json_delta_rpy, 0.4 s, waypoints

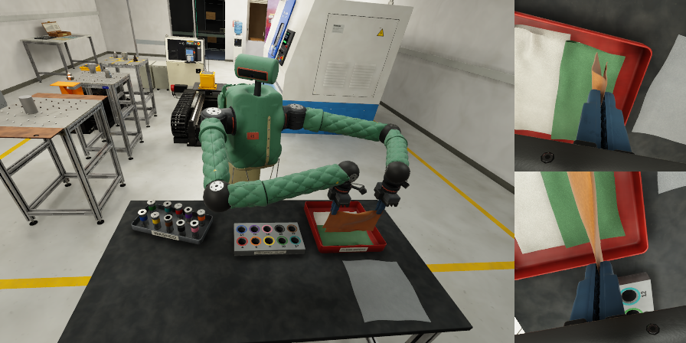R 692 158 1034, -1 0 -100, 97 -26 -1, 2. L 745 361 1034, -1 0 -100, 97 -25 -1, 2. Base. Camera 1300 -473 1747, -77 32 -56, 34 94 7

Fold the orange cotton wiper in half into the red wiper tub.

{"right": {"position": {"x": -0.8, "y": -0.1, "z": 0.2}, "rotation": {"roll": 0.1, "pitch": 0.0, "yaw": 0.0}, "grip": 0.00}, "left": {"rotation": {"roll": 0.1, "pitch": 0.0, "yaw": 0.0}, "grip": 0.01}}
